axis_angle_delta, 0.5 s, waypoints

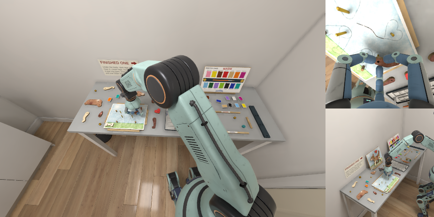R 489 284 38, 0 0 -100, 18 -98 0, 20, tips 0 -18 132, 16 8 133, -16 9 133. Base. Camera 46 195 665, 57 -12 -81, -21 -98 0

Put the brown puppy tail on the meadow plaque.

position: 0.0 0.0 -1.8; gripper: 0.5; thumb: 0.0 0.1 -0.1; index: -0.3 0.0 -0.2; middle: 0.3 -0.2 -0.2
